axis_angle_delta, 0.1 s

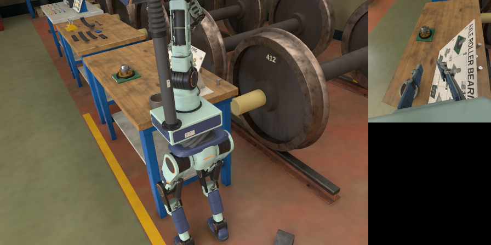R 476 -167 1140, 64 29 -71, 41 -91 1, 46. Base. Camera -1102 557 1730, 76 -36 -55, -48 -87 -9

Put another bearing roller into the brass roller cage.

position: -3.3 -4.2 1.2; rotation: 0.09 -0.26 -0.96 5.7
base: 0.0 0.0 0.0
